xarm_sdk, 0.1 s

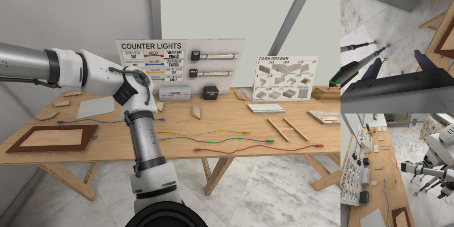R 335 351 301, -10 15 -98, 87 48 -1, 90. Base. Head -4 41. Camera 254 -6 511, 75 -5 -66, -7 -100 0
arm.set_servo_cartesian([335.2, 350.7, 300.9, -179.2, -10.2, 118.8])
arm.set_gripper_position(696)
base.move(0.0, 0.0, 0.0)
head.move(-4.0, 41.0)

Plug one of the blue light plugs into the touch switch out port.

arm.set_servo_cartesian([356.1, 339.8, 293.8, -180.0, -11.5, 110.0])
arm.set_gripper_position(495)
base.move(-0.1, -0.1, 0.0)
